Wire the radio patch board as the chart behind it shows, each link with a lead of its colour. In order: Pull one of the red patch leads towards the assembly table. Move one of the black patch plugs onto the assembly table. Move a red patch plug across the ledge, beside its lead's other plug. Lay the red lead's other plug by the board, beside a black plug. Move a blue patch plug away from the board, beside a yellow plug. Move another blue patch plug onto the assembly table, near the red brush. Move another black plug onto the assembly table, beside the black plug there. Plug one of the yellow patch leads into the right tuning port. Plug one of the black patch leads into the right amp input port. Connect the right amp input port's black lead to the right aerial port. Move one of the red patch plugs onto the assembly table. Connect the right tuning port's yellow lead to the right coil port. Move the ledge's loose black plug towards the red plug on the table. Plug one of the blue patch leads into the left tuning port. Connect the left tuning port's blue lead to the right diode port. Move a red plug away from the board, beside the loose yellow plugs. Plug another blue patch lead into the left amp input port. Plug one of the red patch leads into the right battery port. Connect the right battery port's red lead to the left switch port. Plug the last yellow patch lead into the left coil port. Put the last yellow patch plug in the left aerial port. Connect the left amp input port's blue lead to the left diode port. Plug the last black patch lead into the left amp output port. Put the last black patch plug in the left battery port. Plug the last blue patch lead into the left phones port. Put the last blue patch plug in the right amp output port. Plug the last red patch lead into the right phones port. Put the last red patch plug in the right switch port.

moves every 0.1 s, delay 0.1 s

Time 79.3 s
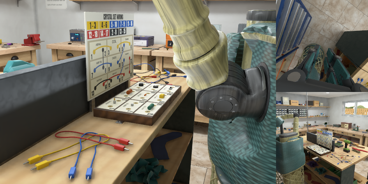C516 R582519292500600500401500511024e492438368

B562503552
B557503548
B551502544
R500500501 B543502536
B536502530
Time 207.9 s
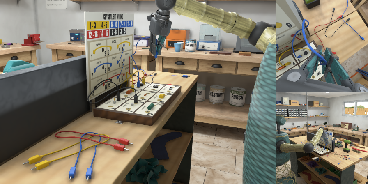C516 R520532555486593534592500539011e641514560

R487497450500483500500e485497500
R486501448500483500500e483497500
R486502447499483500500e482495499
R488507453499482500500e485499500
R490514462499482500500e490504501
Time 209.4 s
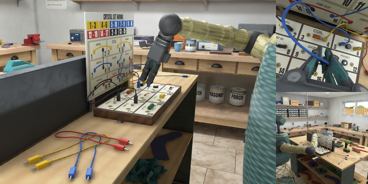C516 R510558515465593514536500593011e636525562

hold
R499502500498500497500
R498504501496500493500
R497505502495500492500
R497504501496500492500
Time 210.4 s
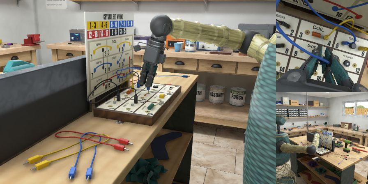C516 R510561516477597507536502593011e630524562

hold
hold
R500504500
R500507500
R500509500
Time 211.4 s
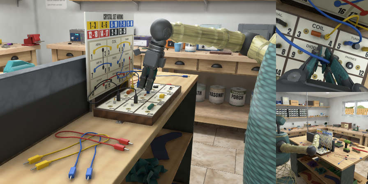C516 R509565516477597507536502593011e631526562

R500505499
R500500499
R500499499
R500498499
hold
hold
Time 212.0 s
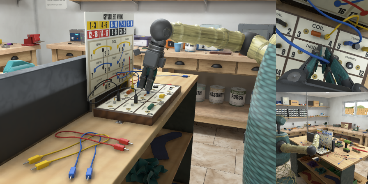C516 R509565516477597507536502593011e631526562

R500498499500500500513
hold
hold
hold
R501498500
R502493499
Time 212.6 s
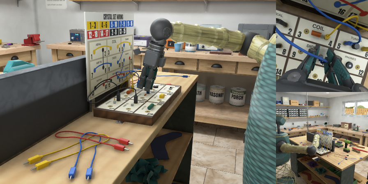C516 R509564516477597507536502593024e631526562

R506486497501501499500
R511480495501501498500e502493499
R518474492500500497500e507491499
R525471490499500496500e510489498
R526468489499500495500e508485497
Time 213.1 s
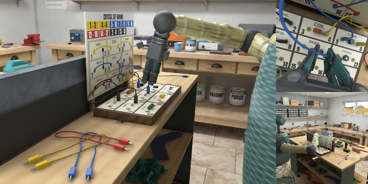C516 R514556514479597508536500593024e633522562

R521464491498500495500e504485497
R513461493498500496500
R507471495499500497500
R502485498499500498500
hold
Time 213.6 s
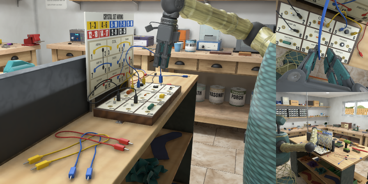C516 R524539510487599505536500593024e635514560

hold
hold
hold
hold
hold
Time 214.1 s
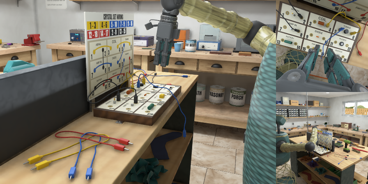C516 R524538510487599505536500593024e634514560

hold
hold
hold
hold
hold
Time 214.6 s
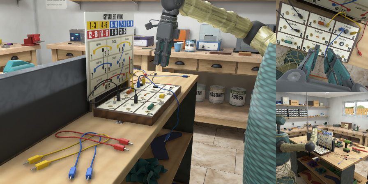C516 R524538510487599505536500593024e634514560

hold
hold
hold
hold
hold
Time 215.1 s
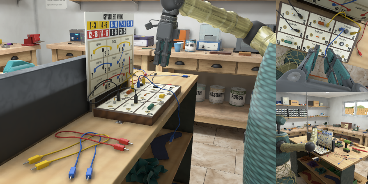C516 R524538510487599505536500593024e634514560

hold
hold
hold
hold
hold
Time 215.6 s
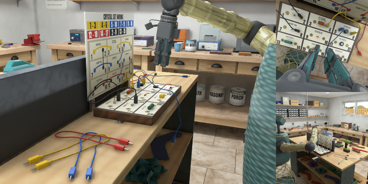C516 R524538510487599505536500593024e634514560

hold
hold
hold
hold
hold
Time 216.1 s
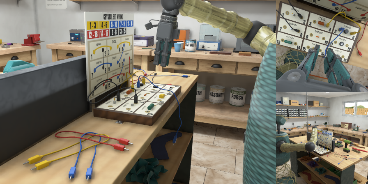C516 R524538510487599505536500593024e634514560

hold
hold
hold
R500499500
R500495500e499497500
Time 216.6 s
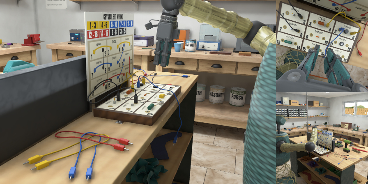C516 R524538510487599505536500593024e634514560

R500489499e499491500
R500482499e499483500
R500476499e499477500
R500472499e499474500
R500475499e499476500
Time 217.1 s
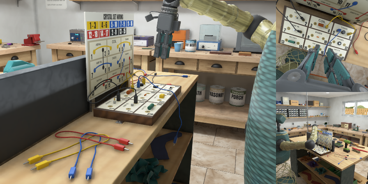C516 R524529510487599505536500593024e634508560

R500477500e499477500
R500477500e500476500
R500476499e500476500
R500477499e499477500
R499479499e500478500
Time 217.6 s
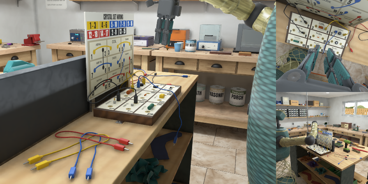C516 R524515510487599505536500593024e634492560

R499484500e500481500
R500491500e500489501
hold
hold
hold
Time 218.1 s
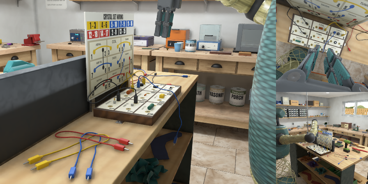C516 R524511510487599505536500593024e634487561

hold
R501500499500500500510
R507501500
R516504503
R531507506500499499500
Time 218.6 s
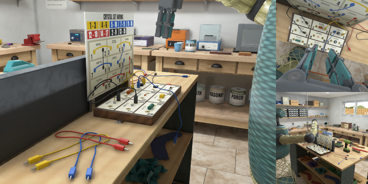C516 R527512511487599505536500593034e638488561

R541511508
R542519507500499499500e545519497
R536529505499499498500
R525541502
R516548499499499498500
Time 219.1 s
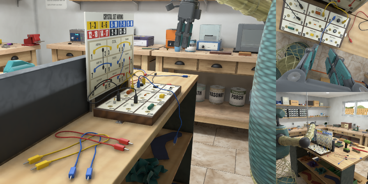C516 R545522515489599504535500594034e656495560

R513553497e518522498
R512553498500499498500
R512554498
R512553497500500499500
R512553496499499499500
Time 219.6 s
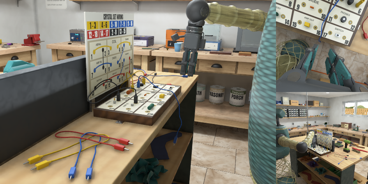C516 R552551514492600503533500594034e667505558

R511552497e514519497
R509554498501499502500e514520496
R507555498502500505500e515516494
R504554497503500508500
R502553496504500510500
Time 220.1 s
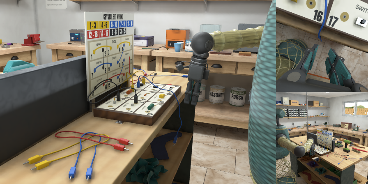C516 R557584513486599505532500595034e676516556

R500553496504500511500
R498553495505500513500e512520494
R494551494506500516500
R490547494506500518500
R484535496506500519500
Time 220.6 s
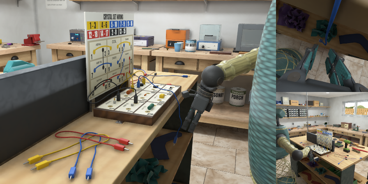C516 R556609510466593512533499595034e680523554

R479521499507500519500
R481510501506500516500
R485503502504500511500
R491500501502500506500
hold
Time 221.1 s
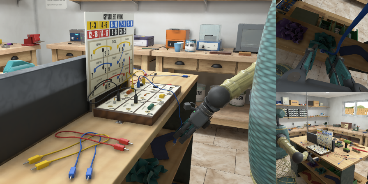C516 R547618510443580520532499595034e679530554

R499499500
hold
hold
R497500501
R494501502
R490502504
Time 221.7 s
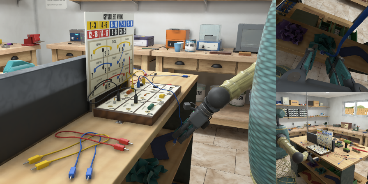C516 R546618511442579520533500595034e678531554

R488503505
R489502504
R492501502
hold
hold
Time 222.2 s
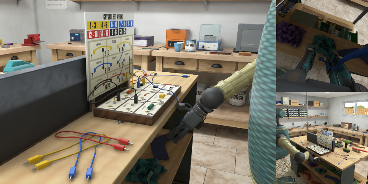C516 R541619512442579520533500595034e673532555

R500500500500500500466
hold
hold
hold
hold
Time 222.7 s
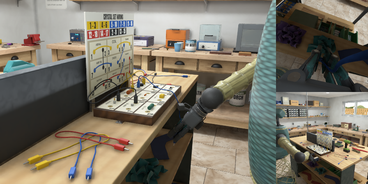C516 R541619512442579520533500595011e673532555

hold
R504499499500500499500
R509497497499500498500
R518494495498500494500
R526490495496500489500
R528481497494500484500
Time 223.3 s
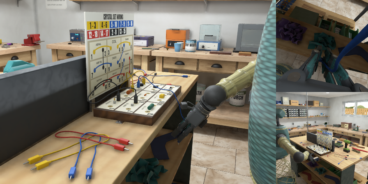C516 R547618511447583519532500595011e676530555

R525471499493500481500
R518460501494500481500
R511452504494500483500e499484502
R506447504495500486500e494487502
R502445504496500488500
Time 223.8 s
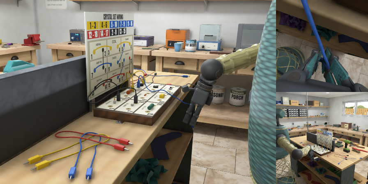C516 R558595512476597508533500595011e681519554

R499445503497500490500
R497445502497500492500
R494445502498500495500
R492445501499500497500
R488445501500500499500e484485505
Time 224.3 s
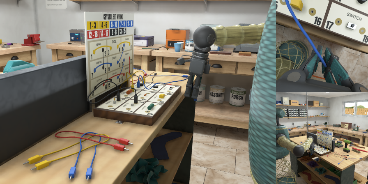C516 R556569514487599504533500595011e676512556

R485446501501500502500e484487504
R484446501502500503500e484485504
R484446501502501504500e486484504
R482448501502501504500e482483504
R479451501501500504500e480482504
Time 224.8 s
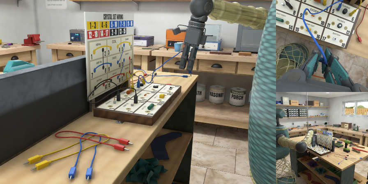C516 R549540514483598507533500594011e669504558

R472458501501500504500e472483505
R464465501502501505500e466484506
R456473500502501505500e459485506
R451480500502500505500e456486505
R450486501502500505500e457490504
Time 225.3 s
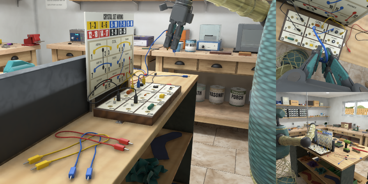C516 R528520514475596509534500594011e648494561

R454491501502501505500e462491502
R464505501502501505500e474500502
R476518501502500505500e487507502
R487532501502500505500e499516503
R495541501502500505500
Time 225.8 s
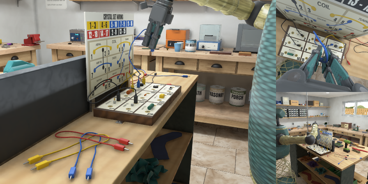C516 R512523515468594512535500594011e635493561

R499547500502500505500
R500546500502501505500e511522502
R500544500502501505500e508522501
R499543500501500504500e508519501
R499536499501500503500e506515501
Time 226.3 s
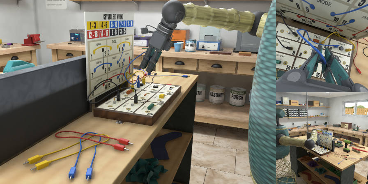C516 R510547515460590516536499593011e639503563

R500529499501500502500e505514501
R500518499
R500510500
R500503500
hold
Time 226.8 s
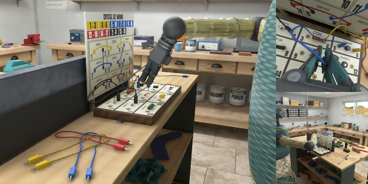C516 R510559516458589516536500593011e640509563

hold
hold
R499503500500500499500
R498506500501500498500
R498506500
R499504500
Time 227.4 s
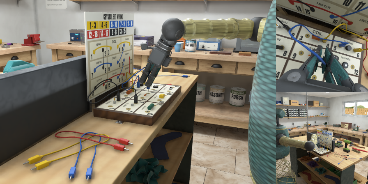C516 R510560516460590517536498593011e639509563

R500504500
R501504499
R500503499
hold
hold
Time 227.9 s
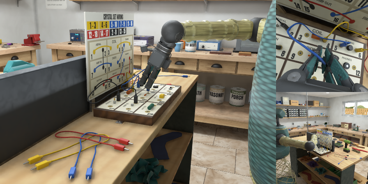C516 R510562516460590517536498593011e639510563

R500504500
R499507500
R499509500
R498510500
R498512500
R497514501
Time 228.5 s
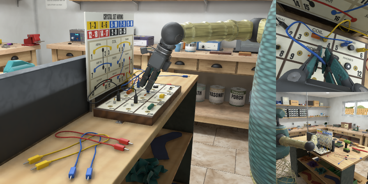C516 R510564516460590517536498593011e639510563

R497512501
R498510501
R499505500e500507500
R500501500e501505500
R500499500
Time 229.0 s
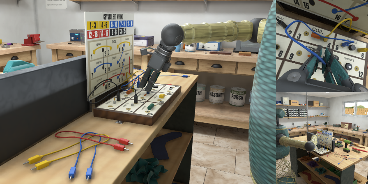C516 R510565516460590517535498593011e639512563

R500498499
hold
hold
R499498500500500500513
hold
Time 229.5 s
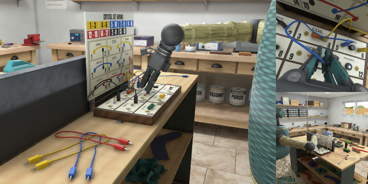C516 R510565516460590517536498593011e639512563

hold
R500500499
R502498499
R505495497499500500500
R511490495498500498500
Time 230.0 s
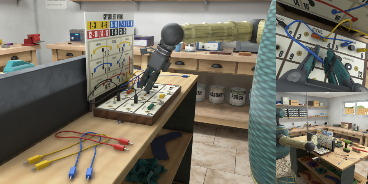C516 R510564516460590517536498593024e640511563

R520485492497500495500
R526480489496500492500
R528475488495499489500
R523468490495500487500e498485499
R515459493495500486500e489483500
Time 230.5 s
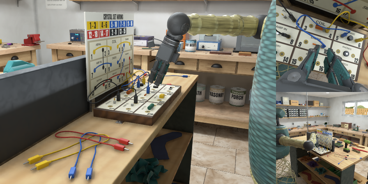C516 R522554511471595511535500594024e644504562

R508460496496500488500
R503468498497500491500
R502481498498500494500
hold
hold
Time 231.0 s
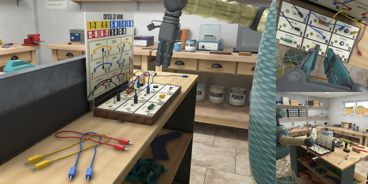C516 R526538510487599505535499594024e639497562

hold
hold
hold
R498495496
R496489491
R493485482500500501500
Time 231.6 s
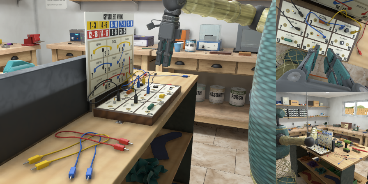C516 R526538509487599505535499594024e638497562

R490483473500501501497e477490499
R486485464e466488498
R483490456500500501500e460487497
R481496451501500501500e453487495
R481499448501501501500e448487492
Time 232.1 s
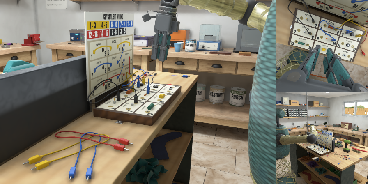C516 R520530494486599506536500593021e624491561

R481501447500501501500e448488490
R481502448500500502500e449487487
R481502448500500502500e447488484
R480502448e446488481
R480502448500501501500e446489478
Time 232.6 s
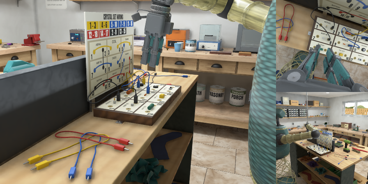C516 R509531463483598508537499593021e589482552

R481503448500501502500e447489475
R482507450e449492473
R482513453e451497472
R483521456500500501500e454503473
R484528458500501502500e456507473
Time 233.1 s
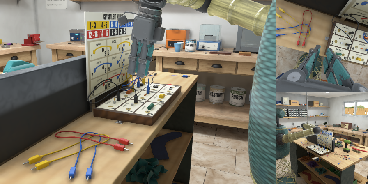C516 R500534438482598508538499592021e567478540

R485532460500501502500e458511473
R486535461500500502500e459515472
R486537463500500502500e462517472
R488538467e467517474
R490534474500501502500e473518478
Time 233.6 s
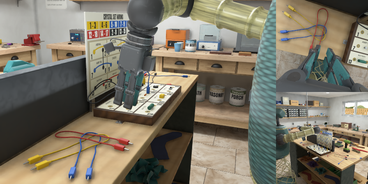C516 R492552416480597509539499592021e544484524

R493530481e480517484
R496522489e488513490
R498514494e494508495
R499507498e498504499
Re500500500
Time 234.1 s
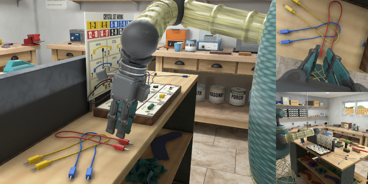C516 R489566407478597510540500592021e534491516

hold
hold
hold
R499504500
R497509501e499507501
R496515501e498511501
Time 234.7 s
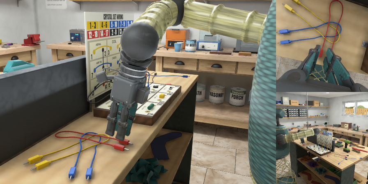C516 R489567407478597510540500592021e534491516

R495518502500499500500e498511500
R496517501e498510500
R498512501e499508501
Re499504499
R500501500
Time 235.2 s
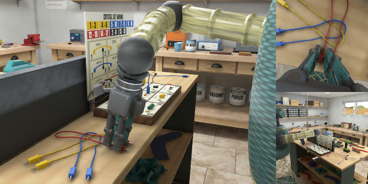C516 R487575408478597509539500592021e533497516

R500500500500500500479
hold
hold
hold
hold
